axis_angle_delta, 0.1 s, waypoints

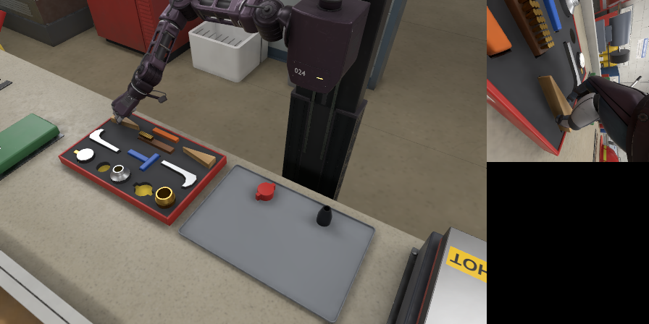R 397 -551 49, -2 -52 -85, 100 0 -2, 13, tips 13 21 105, 13 55 105, 6 37 55, -9 35 50, -18 35 45. Base. Camera 976 319 849, -58 -37 -73, -54 84 0

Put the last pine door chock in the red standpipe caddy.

position: 0.1 0.3 1.4; rotation: -0.94 -0.31 0.13 0.3; gripper: 1.8; thumb: 0.0 -0.4 0.0; index: 0.0 0.4 0.0; middle: 0.0 0.0 0.0; ring: 0.0 0.0 0.0; little: 0.0 0.0 0.0
base: 0.0 0.0 -0.1
